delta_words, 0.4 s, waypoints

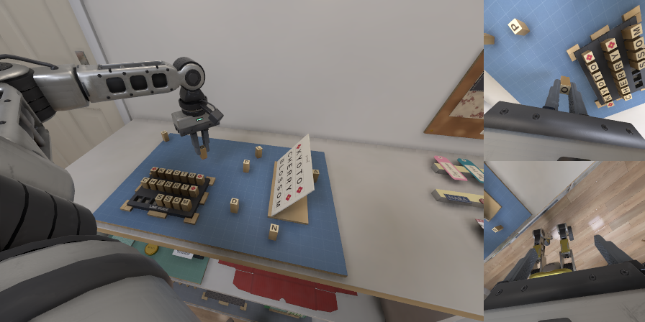R 286 168 11, 0 100 0, 80 0 -60, 110. L -118 332 450, 1 100 0, -83 1 -55, 17. Base. Head 37 40. Camera 432, 0 65 76, 100 0 0

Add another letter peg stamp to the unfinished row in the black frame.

R tipaway 0 L left 68 down 1 near 81 tipnear 1 ccw 34 close 17 B500500500
